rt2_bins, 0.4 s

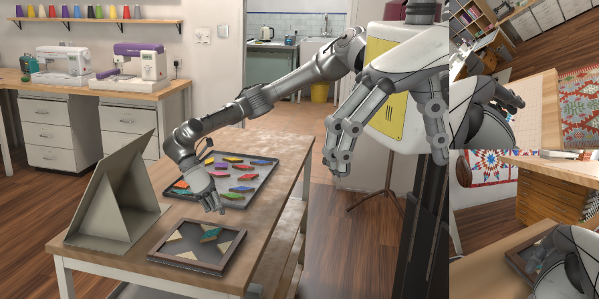R 495 -163 51, -47 -1 -88, -5 100 1, 27, tips 15 21 122, 17 81 124, 7 47 80, -11 43 71. L 404 540 482, 0 0 -100, -100 0 0, 104, tips 9 10 133, 25 -112 135, 7 -113 135, -11 -113 131. Base. Camera 645 952 651, -13 -93 -35, -99 14 0

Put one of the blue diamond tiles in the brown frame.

0 99 61 128 126 127 87 188 128 128 128 128 128 128 128 128 128 128 128 128 128 128 128 128 128 128 0 128 128 128 128 128 128 128 128 128 128 128 128 128 128 128
